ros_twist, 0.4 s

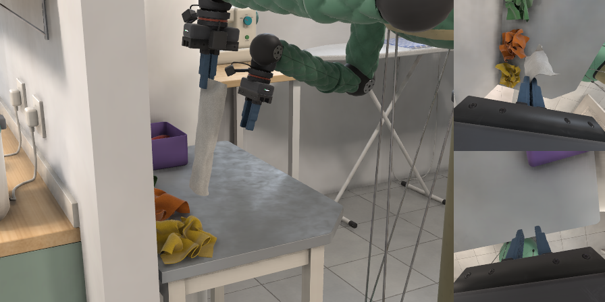R 505 -203 102, 27 5 -96, 17 -99 0, 24. L 693 108 288, 14 2 -99, -98 -17 -14, 2. Base. Camera 1019 1442 560, -25 -92 -30, -96 27 -2

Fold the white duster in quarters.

right_twist: {linear: {x: 0.000, y: 0.000, z: 0.000}, angular: {x: 0.00, y: 0.00, z: 0.00}}
right_gripper: {position: 0.024}
left_twist: {linear: {x: -0.013, y: 0.015, z: -0.069}, angular: {x: -0.01, y: -0.02, z: 0.00}}
left_gripper: {position: 0.000}
cmd_vel: {linear: {x: 0.000, y: 0.000}, angular: {z: 0.000}}
